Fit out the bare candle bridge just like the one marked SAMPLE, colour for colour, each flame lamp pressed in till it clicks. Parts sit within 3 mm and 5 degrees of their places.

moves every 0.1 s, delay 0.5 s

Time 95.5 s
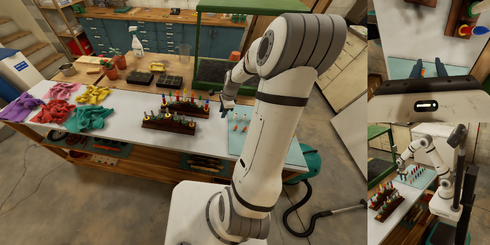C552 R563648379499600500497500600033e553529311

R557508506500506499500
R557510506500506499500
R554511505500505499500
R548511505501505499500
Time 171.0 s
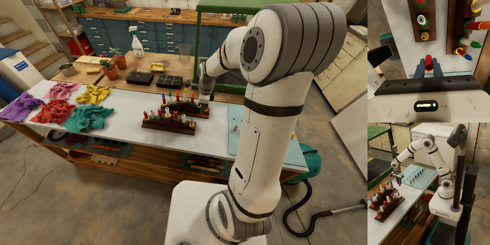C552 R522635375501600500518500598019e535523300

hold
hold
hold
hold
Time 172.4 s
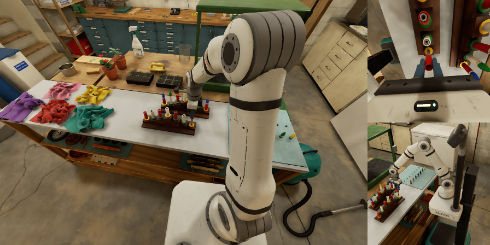C552 R514647375500600500518500598019e531527307

R501507500
hold
hold
hold
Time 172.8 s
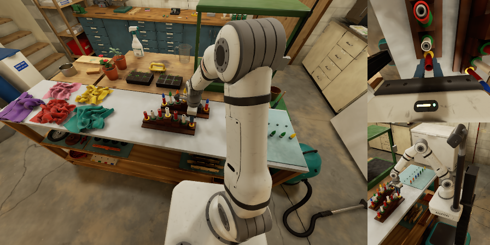C552 R514658375500600500518500598019e530531313

R501499500500500500515
hold
hold
hold
hold
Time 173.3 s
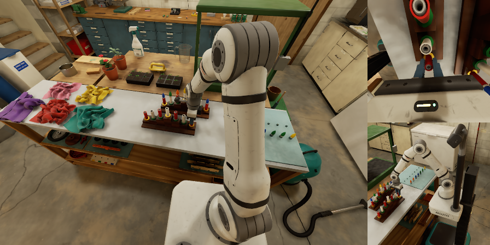C552 R514660375500600500518500598019e529532314

R500500500
hold
hold
R500489500
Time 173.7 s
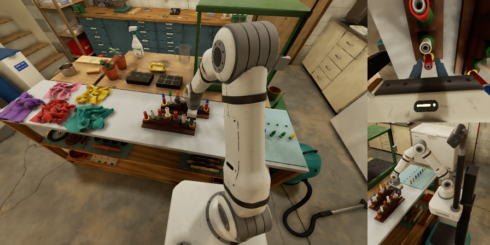C552 R514660375500600500518500598034e529532314

R502477499500500500497
R514469498
R528471497
R543481496
R553493495
R557501495
R557503495
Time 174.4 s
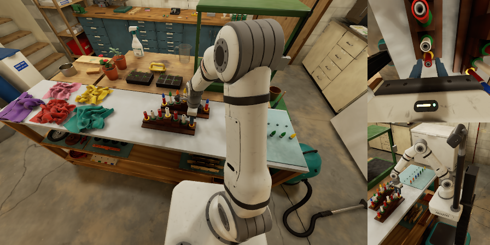C552 R515654375500600500518500598031e532529309

R557504494
R557505494
R557507495
R557508495
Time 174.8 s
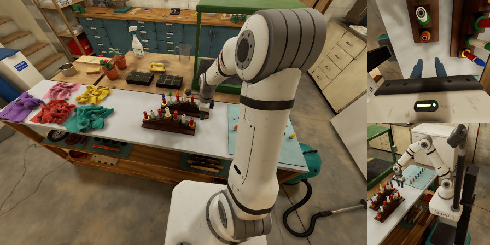C552 R535647373499600500519500598031e541525305

R557508495
R557509495
R557510495
R557511495
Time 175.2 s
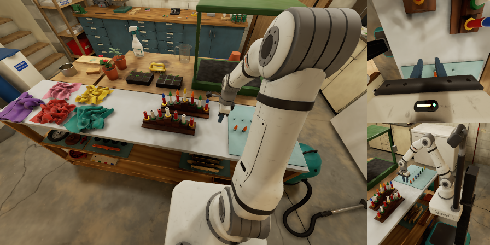C552 R559649371499600500518500598031e551526305

R554512495
R548513495
R534513497
R520511498
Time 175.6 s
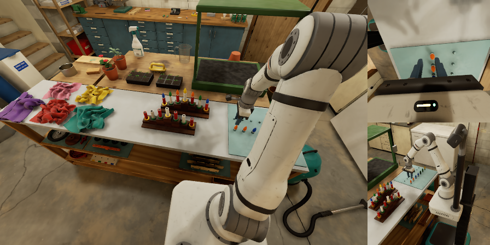C552 R583653368499600500518500598031e562529307

R509506500
hold
hold
hold
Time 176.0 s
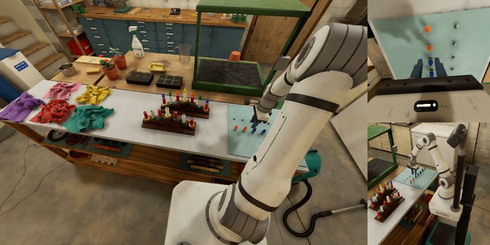C552 R605658366499600500519500598031e573533310

hold
hold
hold
R500505500
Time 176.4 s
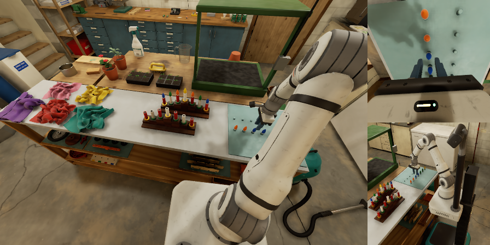C552 R608660366500600500518500598031e575535311

R500511500
R501514500
R500513499
R500513499
R500514500
R500513500
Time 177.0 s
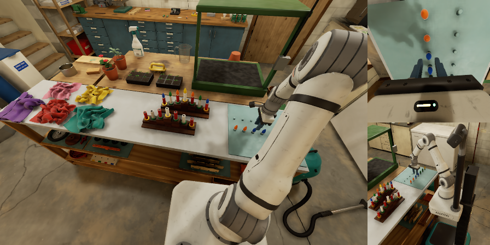C552 R608662366500600500518500598031e575536312

R500511500
R500506500
hold
hold
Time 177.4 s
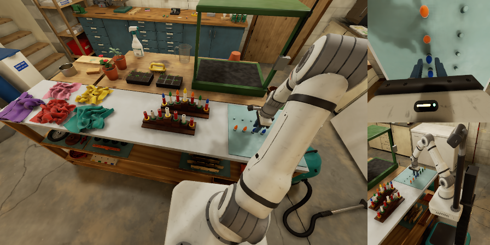C552 R608668366500600500518500598031e577538315

R500500500500500500469
hold
hold
hold
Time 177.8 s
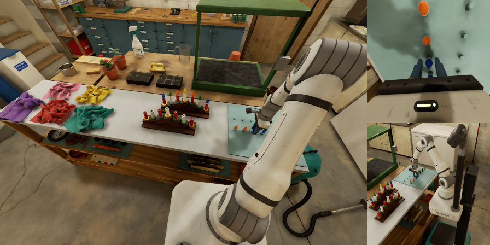C552 R608671366500600500518500598031e578540317

hold
hold
hold
hold
R500490499
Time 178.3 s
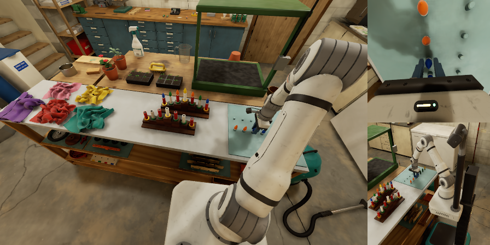C552 R608672366500600500518500598017e578540317

R498480500
R490468501
R479462503
R466462504
R456468505
